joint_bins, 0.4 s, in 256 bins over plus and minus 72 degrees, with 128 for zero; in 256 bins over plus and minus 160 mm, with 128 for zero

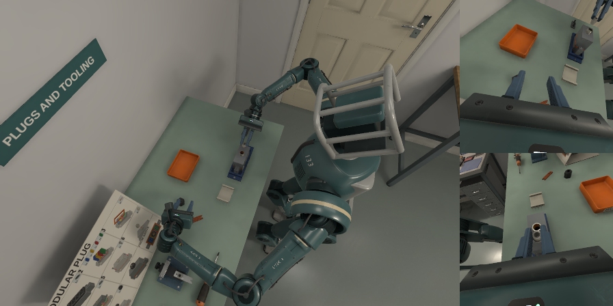R joints 73 65 -88 121 -61 40 -54, 380 -96 133, 3 82 -57, 100 -4 1, 16. L joints 56 60 -57 78 -54 70 -76, 524 267 126, 14 -81 -57, -98 -18 1, 44. Torso joints 383. Base. Camera 257 521 1096, 15 -48 -86, -94 -33 2

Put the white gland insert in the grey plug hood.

129 119 125 128 118 123 140 0 128 128 128 128 128 128 128 103 128 128 128 128
